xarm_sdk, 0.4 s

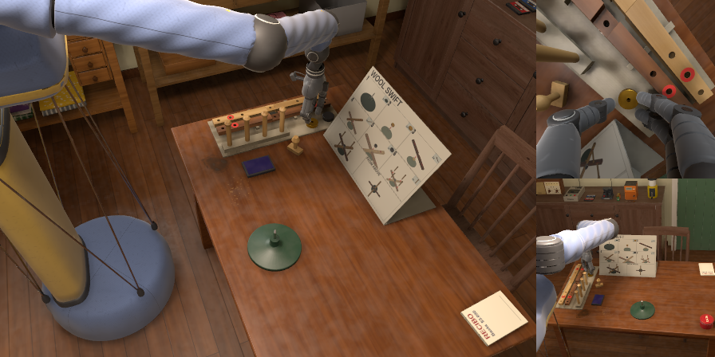R 884 -36 824, 2 1 -100, 72 70 2, 33, tips 0 -28 177, 15 27 178, -15 27 178. Base. Camera 338 -1143 1917, 21 61 -77, 95 -32 1
arm.set_servo_cartesian([884.4, -35.7, 824.4, 179.1, 0.4, 134.2])
arm.set_gripper_position(182)
arm.move_thumb(0.0, -28.3, 176.6)
arm.move_index(15.2, 26.9, 178.1)
arm.move_middle(-15.2, 26.9, 178.1)
base.move(0.0, 0.0, 0.0)

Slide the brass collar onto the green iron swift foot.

arm.set_servo_cartesian([891.2, -33.8, 822.4, 180.3, -0.2, 141.1])
arm.move_thumb(0.0, -27.9, 177.0)
arm.move_index(15.2, 26.2, 178.1)
arm.move_middle(-15.2, 26.2, 178.1)
